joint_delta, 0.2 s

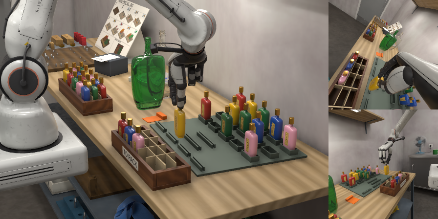R joints 14 12 119 31 66 -135, 524 34 192, 3 3 -100, 30 95 4, 6, tips 22 53 176, 33 80 178, 9 81 178, -15 60 80, -31 59 73. Torso joints 538. Base. Camera -211 -1328 742, 42 84 -35, 89 -45 0

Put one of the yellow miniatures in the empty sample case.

R547441560456542462494t500510497i499495498m500494498r500500500l501500500 B500500500
